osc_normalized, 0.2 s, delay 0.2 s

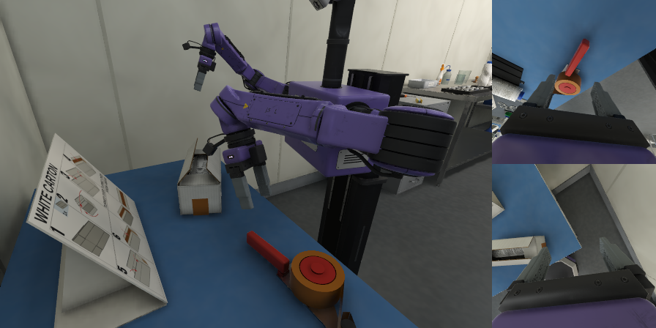R 456 -372 323, 34 -2 -94, -7 -100 0, 94. L 383 288 163, -20 33 -92, -75 -66 -7, 70. Base. Camera 530 757 473, -23 -88 -42, -97 24 1

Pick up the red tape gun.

[0.000, 0.000, 0.000, 0.000, 0.000, 0.000, -1.00, -0.049, 0.104, -0.061, -0.018, 0.007, -0.051, -0.48, 0.000, 0.000, 0.000]
